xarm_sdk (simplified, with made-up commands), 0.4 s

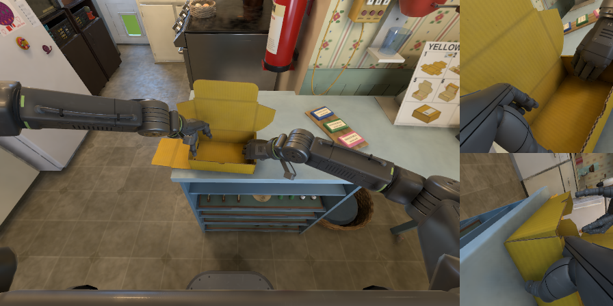R 526 -84 818, 49 -4 -87, 8 100 0, 10, tips 12 31 104, 17 54 105, 4 54 105, -11 54 102, -23 52 92. L 522 90 894, -4 -14 -99, -88 48 -3, 73, tips 13 5 104, 17 -80 107, 3 -83 105, -10 -84 102, -23 -82 89. Base. Head 0 52. Camera 147 2 1342, 60 0 -80, 0 -100 0
right.set_servo_cartesian([526.3, -83.9, 817.7, -179.9, 29.3, 175.6])
right.set_gripper_position(107)
right.move_thumb(12.0, 31.0, 104.0)
right.move_index(17.3, 53.7, 104.8)
right.move_middle(3.7, 53.8, 104.8)
right.move_ring(-10.7, 54.3, 101.7)
right.move_little(-23.5, 52.0, 91.8)
left.set_servo_cartesian([521.7, 89.5, 894.4, -178.2, -8.2, -118.7])
left.set_gripper_position(773)
left.move_thumb(12.5, 4.6, 104.3)
left.move_index(17.1, -79.7, 106.9)
left.move_middle(3.3, -83.0, 105.2)
left.move_ring(-10.3, -83.8, 102.1)
left.move_little(-22.9, -81.8, 88.9)
base.move(0.0, 0.0, 0.0)
head.move(0.1, 52.1)

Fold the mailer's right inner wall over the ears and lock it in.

right.set_servo_cartesian([527.0, -85.0, 827.8, -179.9, 30.0, 175.7])
right.set_gripper_position(252)
right.move_thumb(12.8, 21.6, 104.0)
right.move_index(17.3, 58.0, 104.8)
right.move_middle(3.8, 58.2, 104.8)
right.move_ring(-10.7, 60.2, 101.7)
right.move_little(-23.3, 60.9, 91.8)
left.set_servo_cartesian([522.1, 89.4, 894.2, -178.2, -8.1, -118.7])
left.set_gripper_position(776)
left.move_thumb(12.8, 4.5, 104.5)
left.move_index(17.2, -83.2, 104.9)
left.move_middle(3.3, -83.2, 105.2)
left.move_ring(-10.4, -83.5, 102.1)
left.move_little(-23.1, -83.8, 88.5)
base.move(-0.1, 0.0, 0.0)
